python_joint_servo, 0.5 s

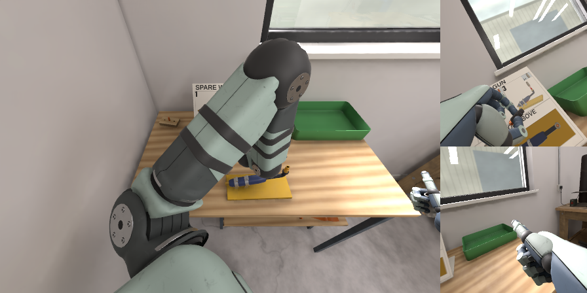R joints 112 45 52 103 -1 6 -9, 597 -64 1071, 9 86 -51, 100 -6 7, 0, tips 55 80 67, 19 34 50, 5 31 48, -10 29 45. L joints 134 -2 7 132 67 51 92, 520 314 1043, 66 9 -75, -52 -66 -54, 0, tips 15 -29 90, 16 -46 92, 5 -38 53, -9 -36 47. Torso joints 756. Base. Head 52 49. Camera 103 60 1487, 41 52 -75, 78 -62 0
right.servo_j([1.958, 0.782, 0.911, 1.792, -0.024, 0.113, -0.160])
right.gripper.move(0.000)
right.move_thumb(0.055, 0.080, 0.067)
right.move_index(0.019, 0.034, 0.050)
right.move_middle(0.005, 0.031, 0.048)
right.move_ring(-0.010, 0.029, 0.045)
left.servo_j([2.331, -0.042, 0.121, 2.312, 1.164, 0.893, 1.602])
left.gripper.move(0.000)
left.move_thumb(0.015, -0.029, 0.090)
left.move_index(0.016, -0.046, 0.092)
left.move_middle(0.005, -0.038, 0.053)
left.move_ring(-0.009, -0.036, 0.047)
torso.move(0.756)
base.move(0.000, 0.000, 0.000)
head.move(0.900, 0.850)

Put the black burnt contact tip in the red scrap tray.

right.servo_j([1.958, 0.781, 0.911, 1.794, -0.024, 0.115, -0.161])
right.move_thumb(0.054, 0.080, 0.067)
right.move_index(0.020, 0.037, 0.047)
right.move_middle(0.004, 0.036, 0.045)
right.move_ring(-0.010, 0.031, 0.041)
left.servo_j([1.969, -0.138, -0.088, 2.316, 1.256, 0.683, 2.153])
left.move_thumb(0.015, -0.036, 0.087)
left.move_index(0.017, -0.040, 0.088)
torso.move(0.757)
head.move(0.898, 0.850)
